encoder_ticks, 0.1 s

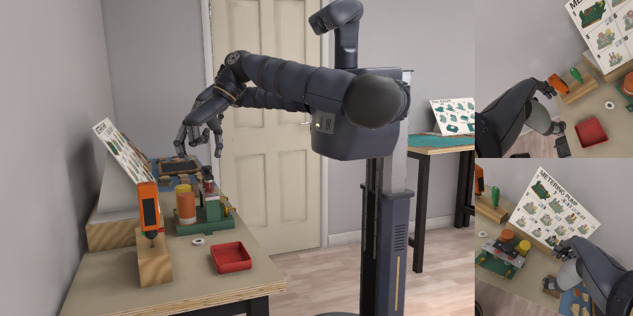R joints 92 49 -63 125 71 -102 69, 471 -172 320, 0 0 -100, 100 0 0, 52, tips 15 13 124, 21 80 126, 4 80 125, -12 80 122, -28 84 109. L joints 93 52 -76 112 66 -88 62, 552 215 279, -1 0 -100, -100 -7 1, 60, tips 15 -10 124, 23 -84 126, 6 -85 126, -10 -40 66, -21 -39 60. Torso joints 736. Base. Camera 644 990 426, -22 -95 -20, -97 23 -5
3092,2610,1332,3475,2857,890,2830,52,15,13,124,21,80,126,4,80,125,-12,80,122,-28,84,109,3110,2645,1184,3325,2795,1050,2751,60,15,-10,124,23,-84,126,6,-85,126,-10,-40,66,-21,-39,60,736,0,0,2048

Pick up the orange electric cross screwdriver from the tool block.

3073,2581,1311,3474,2824,901,2849,53,15,11,124,21,79,126,4,79,125,-12,79,122,-27,81,109,3110,2615,1171,3254,2779,1075,2722,50,16,-20,124,23,-81,126,6,-80,125,-10,-41,65,-22,-39,59,738,0,0,2048
